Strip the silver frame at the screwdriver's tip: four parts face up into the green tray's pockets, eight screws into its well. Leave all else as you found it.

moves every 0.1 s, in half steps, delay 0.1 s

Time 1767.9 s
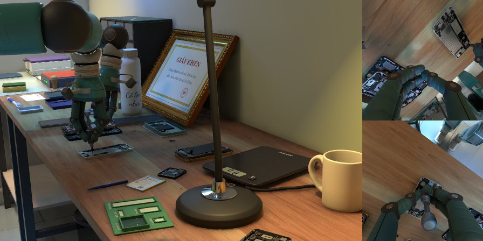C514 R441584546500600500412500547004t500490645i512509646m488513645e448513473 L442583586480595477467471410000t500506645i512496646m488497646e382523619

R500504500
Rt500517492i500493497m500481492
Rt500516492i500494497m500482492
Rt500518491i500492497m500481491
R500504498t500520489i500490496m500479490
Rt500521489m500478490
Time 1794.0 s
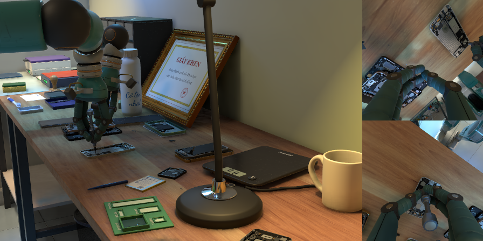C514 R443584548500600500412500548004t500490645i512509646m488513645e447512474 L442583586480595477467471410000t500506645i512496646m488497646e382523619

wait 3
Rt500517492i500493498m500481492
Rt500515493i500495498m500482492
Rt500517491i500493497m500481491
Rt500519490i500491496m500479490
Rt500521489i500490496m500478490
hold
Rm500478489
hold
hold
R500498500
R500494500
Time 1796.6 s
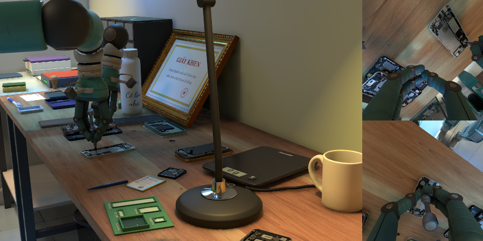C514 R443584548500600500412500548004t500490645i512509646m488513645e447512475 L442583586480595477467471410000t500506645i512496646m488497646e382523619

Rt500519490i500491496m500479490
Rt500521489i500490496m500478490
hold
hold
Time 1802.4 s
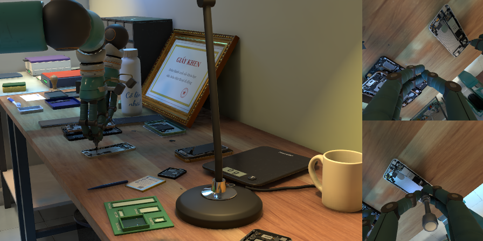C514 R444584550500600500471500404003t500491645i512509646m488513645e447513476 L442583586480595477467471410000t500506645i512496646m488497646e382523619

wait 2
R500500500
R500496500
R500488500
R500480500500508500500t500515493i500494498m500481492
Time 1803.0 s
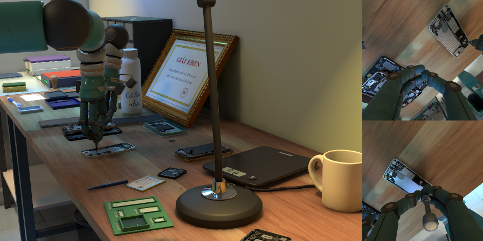C514 R444583550500600500471500404003t500491645i512509646m488513645e447512476 L443583586480595477467471410000t500506645i512496646m488497646e382523619

R500486498500542500500t500514493i500495498m500482492
R500494498500580500500
R499500496500600500500e501498494
R499500496500604500500t500516492i500493497m500480491
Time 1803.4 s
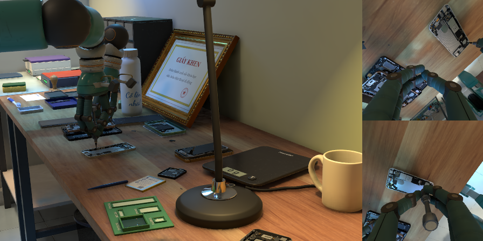C514 R444582549500600499429500430004t500490645i512509646m488513646e447511476 L443583586480595477467471410000t500506645i512496646m488497646e382523619

R499500496500604500500t500518491i500491497m500479490e500494498
R498498498502602500500t500520489i500489495m500477489
R496500499502602500500
R495502497500604500500e500498500
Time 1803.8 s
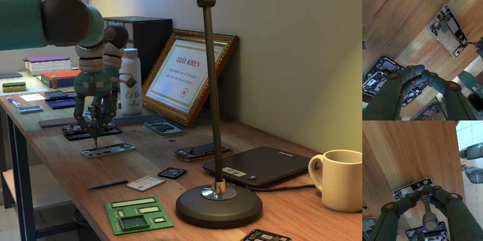C514 R444582548500600500400500498003t500491645i512509646m488513646e447511475 L442583586480595477467471410000t500506645i512496646m488497646e382523619

R498500498500604500500i500490496
R496498501500602500500
R496500501500604500500e500496500
R496500501500604500500
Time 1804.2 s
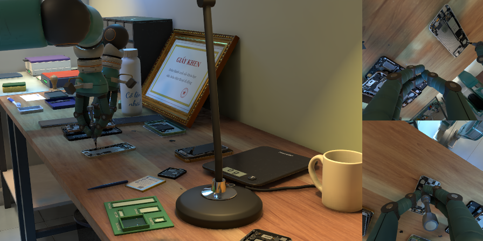C514 R443581548500600500426500568003t500491645i512509646m488513646e447510475 L443583586480595477467471410000t500506645i512496646m488497646e382523619

R498500500500602500500
R496500503500602500500e500498500
R496500503500604500500
R498500502500596500500e499494506
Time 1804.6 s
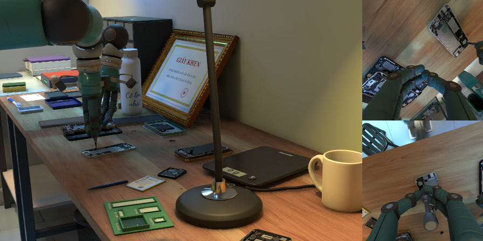C514 R442582549500600500484500599003t500491645i512509646m488513646e447510475 L443583586480595477467471410000t500506645i512496646m488497646e382523619

R500500502500562500500
hold
Rt500518491i500492497m500479490
Rt500514494i500496498m500482492
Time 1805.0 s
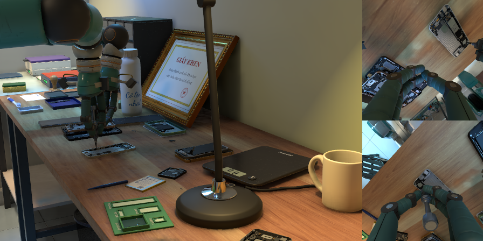C514 R442582549500600499520501598003t500491645i512509646m488513646e447509476 L443583586480595477467471410000t500506645i512496646m488497646e382523619

hold
Rt500514493i500495498
hold
hold
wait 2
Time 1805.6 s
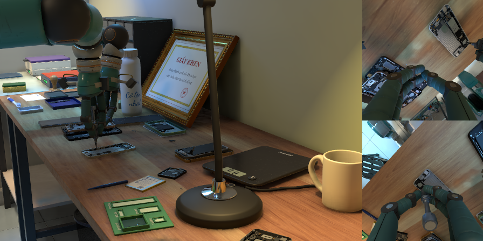C514 R442582549500600499520501598004t500490645i512509646m488513646e447509476 L443583586480595477467471410000t500506645i512496646m488497646e382523619

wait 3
R498500502502544500500
R499500504502586500500
R501500504500604500500t500515492i500494497e499494506
R501498504500604500500t500518491i500492496m500480490
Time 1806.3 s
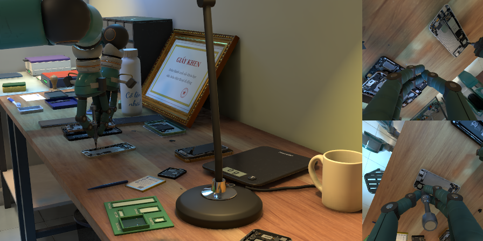C514 R442582549500600500557500582004t500490645i512509646m488513646e447510476 L443583586480595477467471410000t500506645i512496646m488497646e382523619

R501498504500604500500t500520490i500490496m500478490
R502500502500606500500t500521489i500490496m500477489
R502500502500606500500e499494506
R503500504500604500500
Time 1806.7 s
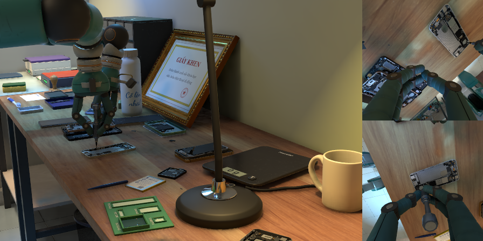C514 R442581550500600500598500519003t500491645i512509646m488513646e447509477 L443583586480595477467471410000t500506645i512496646m488497646e382523619

R505500503500604500500
R504500501500606500500
R504500499500606500500e500494498
R504500499500598498500
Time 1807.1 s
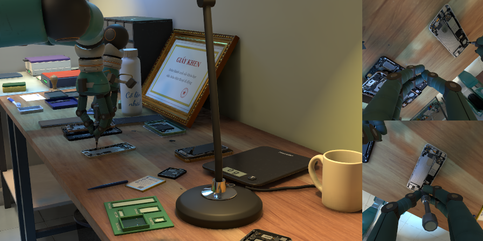C514 R443582550499600500578500437003t500491645i512509646m488513646e447508478 L443583586480595477467471410000t500506645i512496646m488497646e382523619

R504504499500562498500
R502512500
R500514500500504500500t500518491i500492497m500479490
R500510500t500514493i500496498m500482492
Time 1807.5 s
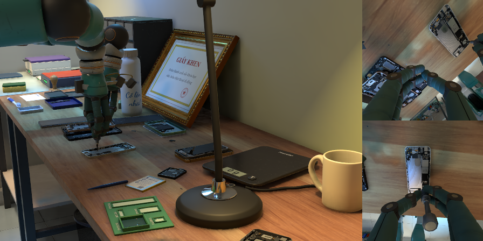C514 R444583550500600499557500418003t500491645i512509646m488513646e447508478 L443583586480595477467471410000t500506645i512496646m488497646e382523619

R498506500
R498504500i500495498
R500504500
R500504500
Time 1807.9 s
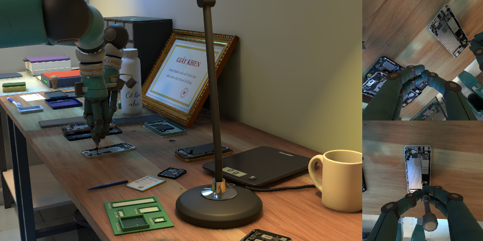C514 R444584550500600500557500418004t500490645i512509646m488513646e447509478 L443583586480595477467471410000t500506645i512496646m488497646e382523619

Rt500515493i500494498
Rt500517491i500492497m500480490
Rt500519490i500490496m500478489
Rt500520489m500477489
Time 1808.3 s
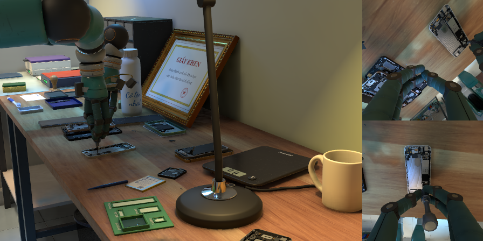C514 R444584550500600500557500418003t500490645i512509646m488513645e447509478 L442583586480595477467471410000t500506645i512496646m488497646e382523619

hold
hold
hold
hold
hold
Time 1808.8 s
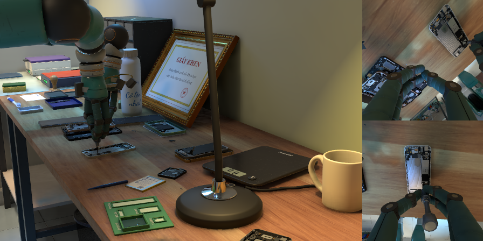C514 R444584550500600500557500418003t500491645i512509646m488513645e447509478 L442583586480595477467471410000t500506645i512496646m488497646e382523619

hold
hold
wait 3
R500500500
R500498500
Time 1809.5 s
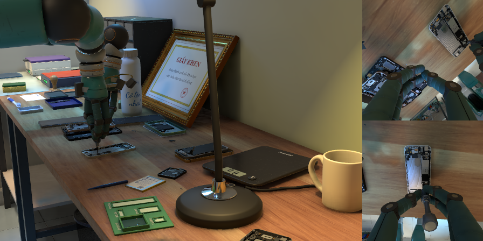C514 R444584550500600499557500418003t500491645i512509646m488513645e447509478 L442583586480595477467471410000t500506645i512496646m488497646e382523619

Rt500518491i500492497m500479490
Rt500514494i500496499m500482492
R500500498
R500502498t500514493i500495498
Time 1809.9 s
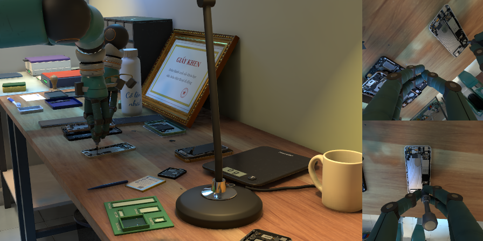C514 R444584550500600499557500418004t500490645i512509646m488513645e447509478 L443583586480595477467471410000t500506645i512496646m488497646e382523619

R500504500
R500504500
R500504500
Rt500517492i500494497m500481491
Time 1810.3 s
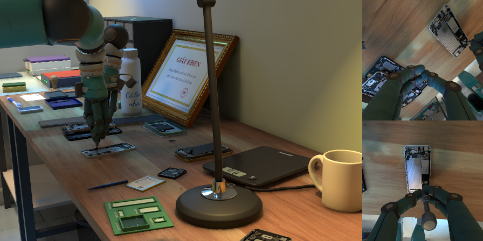C514 R444584550500600500557500418004t500490645i512509646m488513645e447509478 L442583586480595477467471410000t500506645i512496646m488497646e382523619

Rt500519490i500492496m500479490
Rt500521489i500490496m500478489
hold
hold
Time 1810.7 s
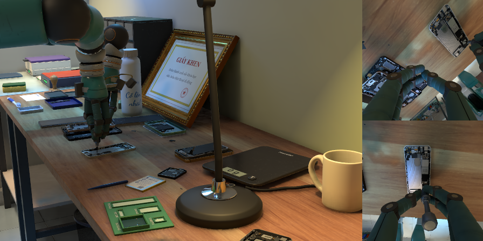C514 R444584550500600499557500418003t500491645i512509646m488513645e447509478 L442583586480595477467471410000t500506645i512496646m488497646e382523619

hold
hold
hold
hold
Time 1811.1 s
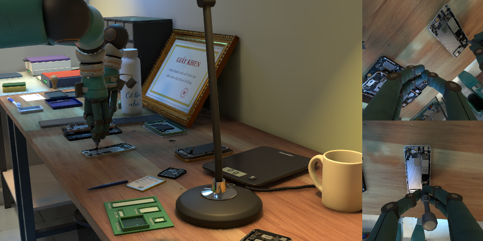C514 R444584550500600499557500418003t500491645i512509646m488513645e447509478 L442583586480595477467471410000t500506645i512496646m488497646e382523619

hold
hold
hold
hold
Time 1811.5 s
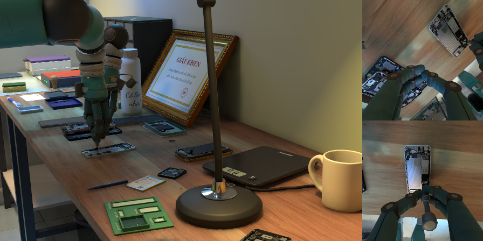C514 R444584550500600499557500418003t500491645i512509646m488513645e447509478 L442583586480595477467471410000t500506645i512496646m488497646e382523619

R498500500
R498498500
hold
Rt500515493i500495498m500482492
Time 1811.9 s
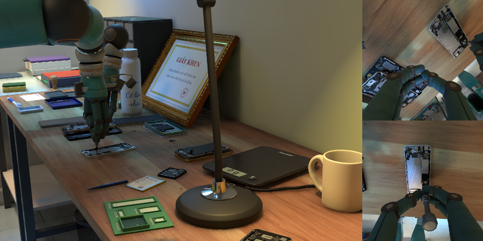C514 R443584550500600499557500418003t500490645i512509646m488513645e447509478 L443583586480595477467471410000t500506645i512496646m488497646e382523619

Rt500514493i500496498
R500502500
R500504500
R500506500
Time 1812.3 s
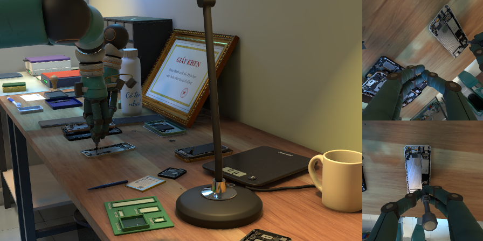C514 R443584550500600500557500418004t500490645i512509646m488513645e447509478 L443583586480595477467471410000t500506645i512496646m488497646e382523619

Rt500516493i500494498
R500504500t500518491i500492497m500480491
Rt500520489i500491496m500478489
Rt500521489i500490496
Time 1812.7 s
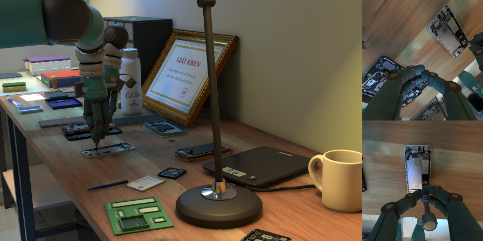C514 R443584550500600500557500418003t500490645i512509646m488513645e447509478 L442583586480595477467471410000t500506645i512496646m488497646e382523619

hold
hold
hold
hold
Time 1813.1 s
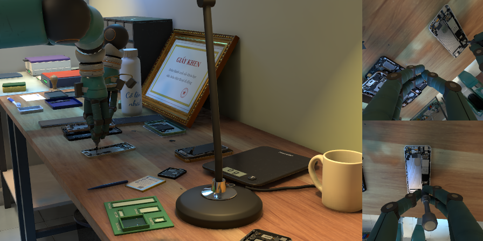C514 R443584550500600500557500418003t500491645i512509646m488513645e447509478 L442583586480595477467471410000t500506645i512496646m488497646e382523619

hold
hold
hold
hold
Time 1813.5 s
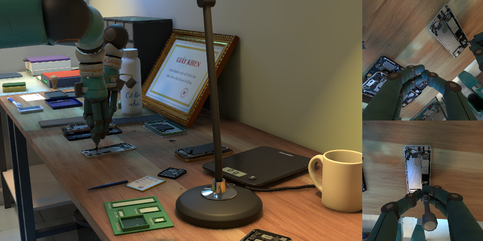C514 R443584550500600500557500418003t500491645i512509646m488513645e447509478 L442583586480595477467471410000t500506645i512496646m488497646e382523619

hold
R500500500
R500498500
hold
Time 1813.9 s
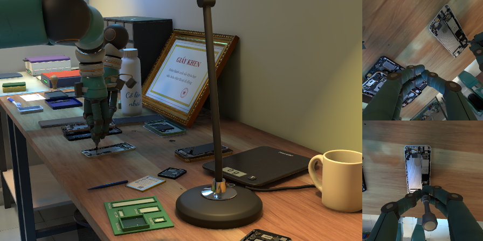C514 R443584550500600499557500418003t500491645i512509646m488513645e447509478 L442583586480595477467471410000t500506645i512496646m488497646e382523619

Rt500515493i500495498m500482492
R500500502t500514493i500496498
R500502502
R500504500
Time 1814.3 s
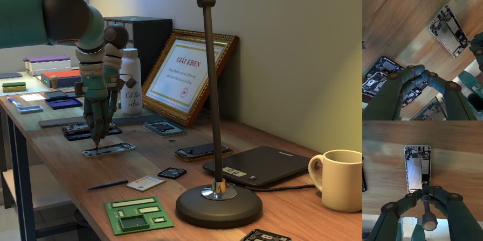C514 R443584551500600500557500418004t500490645i512509646m488513645e447509478 L443583586480595477467471410000t500506645i512496646m488497646e382523619

hold
R500504500t500516493i500494498
Rt500518491i500492497m500480491
Rt500520489i500491496m500478489
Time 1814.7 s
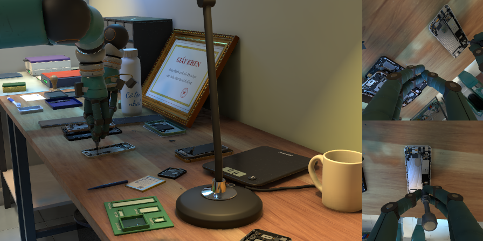C514 R444584551500600500557500418004t500490645i512509646m488513645e447509478 L442583586480595477467471410000t500506645i512496646m488497646e382523619

Rt500521489i500490496
hold
hold
hold
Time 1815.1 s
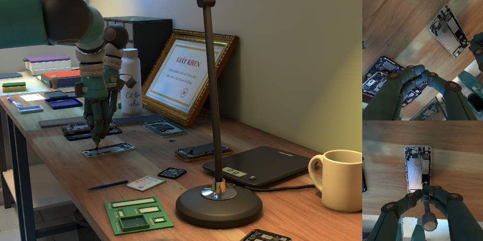C514 R444584551500600500557500418003t500491645i512509646m488513645e447509478 L442583586480595477467471410000t500506645i512496646m488497646e382523619

hold
hold
hold
hold
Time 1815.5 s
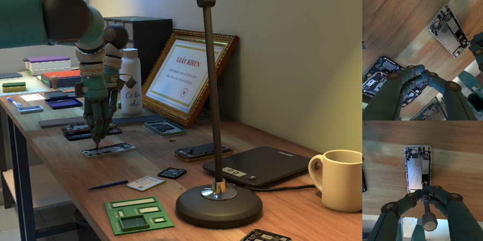C514 R444584551500600500557500418003t500491645i512509646m488513645e447509478 L442583586480595477467471410000t500506645i512496646m488497646e382523619

hold
hold
hold
R500502498
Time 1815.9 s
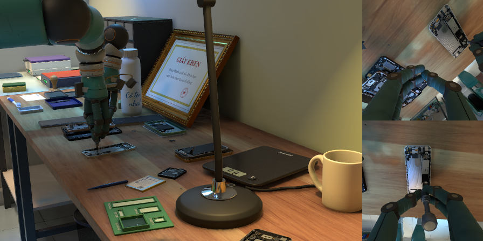C514 R444584551500600500557500418003t500491645i512509646m488513645e447509478 L442583586480595477467471410000t500506645i512496646m488497646e382523619

R500498498
hold
Rt500518490i500492497m500479490
R498502500t500514493i500496498m500482492
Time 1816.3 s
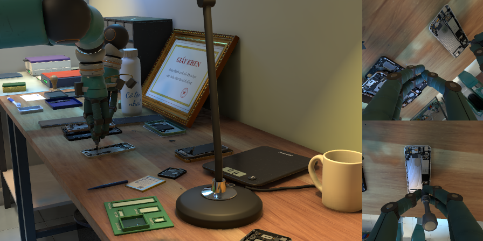C514 R443584550500600499557500418003t500491645i512509646m488513645e447509478 L443583586480595477467471410000t500506645i512496646m488497646e382523619

hold
R500504500
hold
R500504500t500516492i500495498
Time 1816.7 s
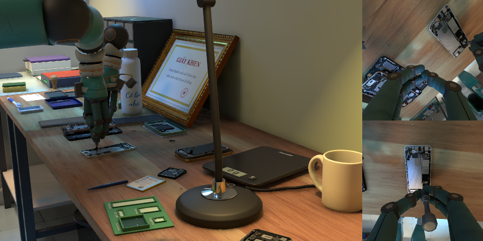C514 R443584550500600500557500418004t500490645i512509646m488513645e447509478 L442583586480595477467471410000t500506645i512496646m488497646e382523619

Rt500518491i500493498m500480491
Rt500520490i500491497m500478490
Rt500521489i500490496m500478489
hold
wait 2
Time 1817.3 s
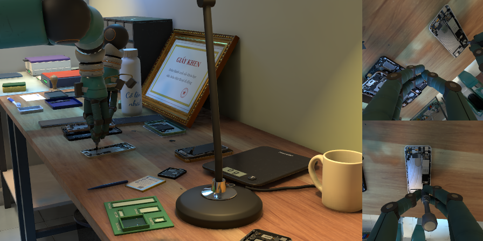C514 R443584551500600500557500418003t500491645i512509646m488513645e447510478 L442583586480595477467471410000t500506645i512496646m488497646e382523619

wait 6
R500502500
R500498500
hold
Rt500519490i500493497m500479490
R500500500t500514493i500496498m500482492
R500502500
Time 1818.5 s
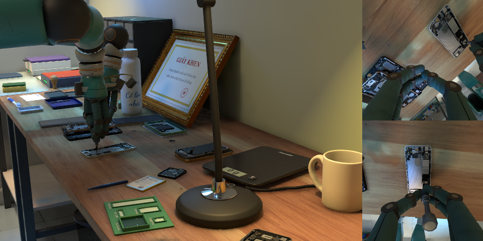C514 R443584551500600499557500418003t500490645i512509646m488513645e447509478 L443583586480595477467471410000t500506645i512496646m488497646e382523619

R500504500
R500504500
Rt500516492i500495498
R500504498t500518491i500493498m500480491
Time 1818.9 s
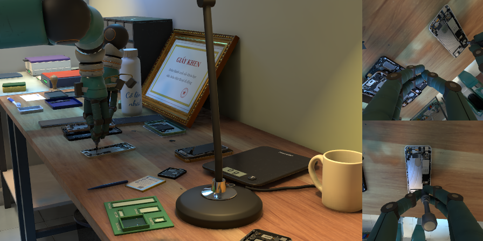C514 R443584551500600500557500418004t500490645i512509646m488513645e447510478 L442583586480595477467471410000t500506645i512496646m488497646e382523619

Rt500520490i500491497m500479490
Rt500521489i500490496m500478489
hold
hold
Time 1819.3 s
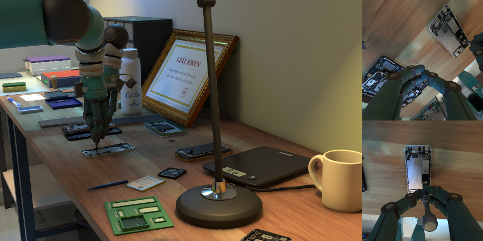C514 R443584550500600500557500418003t500491645i512509646m488513645e447510478 L442583586480595477467471410000t500506645i512496646m488497646e382523619

R500504500
hold
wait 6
R500502500
R500498500
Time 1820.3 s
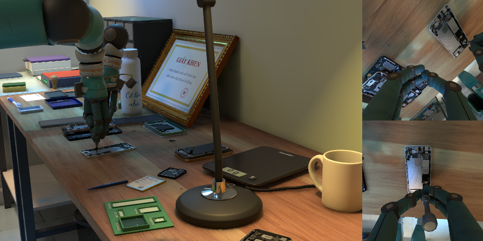C514 R443584551500600500557500418003t500491645i512509646m488513645e447510478 L442583586480595477467471410000t500506645i512496646m488497646e382523619

hold
Rt500519490i500493497m500479490
R498500498t500514493i500496498m500483492
R498502498
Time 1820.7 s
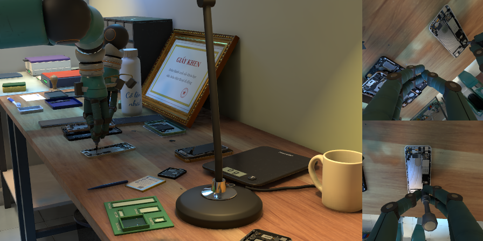C514 R443584550500600499557500418003t500490645i512509646m488513645e447509478 L443583586480595477467471410000t500506645i512496646m488497646e382523619

R500504500
R502504500
R500504500
Rt500516492i500494498m500482492
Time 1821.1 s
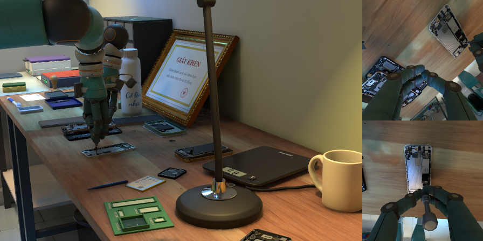C514 R443584550500600500557500418004t500490645i512509646m488513645e447510478 L442583586480595477467471410000t500506645i512496646m488497646e382523619

Rt500518491i500493497m500480491
Rt500520490i500491497m500478490
Rt500521489i500490496m500478489
hold
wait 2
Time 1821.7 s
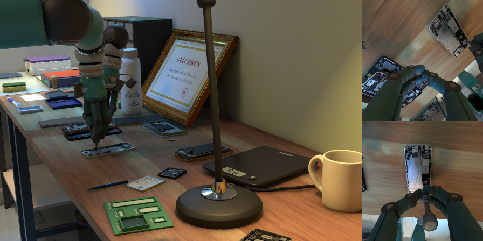C514 R443584550500600500557500418003t500491645i512509646m488513645e447510478 L442583586480595477467471410000t500506645i512496646m488497646e382523619

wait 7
R500498500
R500494500
Rt500518490i500492497m500479490
Rt500514493i500496498m500482492
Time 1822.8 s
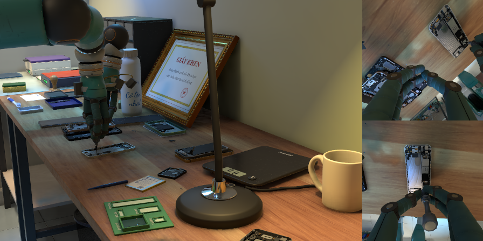C514 R443584550500600500557500418003t500491645i512509646m488513645e447509478 L443583586480595477467471410000t500506645i512496646m488497646e382523619

R502498500
hold
R500502500
R500504500e500496500
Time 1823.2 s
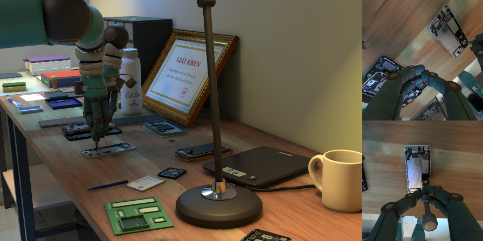C514 R443584550500600500557500418004t500490645i512509646m488513645e447509478 L443583586480595477467471410000t500506645i512496646m488497646e382523619

R500504500e500498500
R500502500e500498500
R500504500
hold
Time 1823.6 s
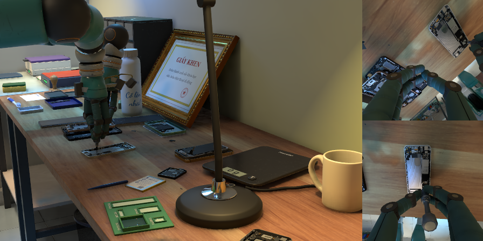C514 R443584550500600500557500418004t500490645i512509646m488513645e447509478 L443583586480595477467471410000t500506645i512496646m488497646e382523619

R500504500t500516492i500494498
Rt500518491i500493498m500480491
Rt500520490i500491497m500479490
Rt500521488i500490496m500478489
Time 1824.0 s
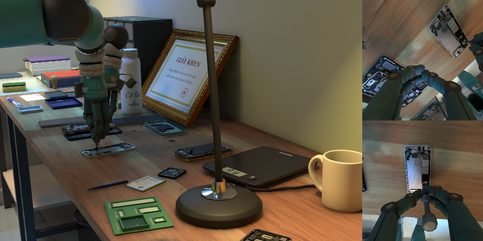C514 R443584550500600500557500418003t500491645i512509646m488513645e447509478 L442583586480595477467471410000t500506645i512496646m488497646e382523619

hold
Rt500521489
hold
hold
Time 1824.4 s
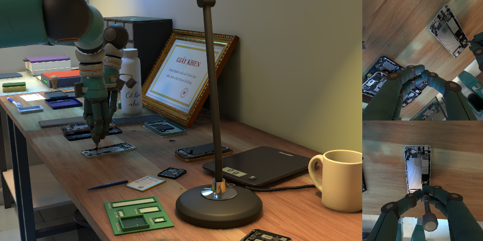C514 R443584550500600500557500418003t500491645i512509646m488513645e447509478 L442583586480595477467471410000t500506645i512496646m488497646e382523619

hold
hold
hold
hold
hold
